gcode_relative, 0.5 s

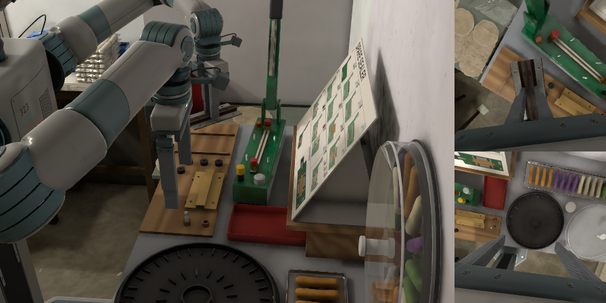R 496 -232 292, 0 0 -100, 0 -100 0, 128. L 477 326 134, 0 0 -100, 63 -77 0, 22. Base. Camera 689 -1047 870, -10 84 -53, 99 10 -3

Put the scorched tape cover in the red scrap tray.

T1 G91 G1 X-0.1 Y0.4 Z0.1
T2 G91 G1 X-19.0 Y62.1 Z-12.0 A0.1 B0.4 C-19.2 S20.2
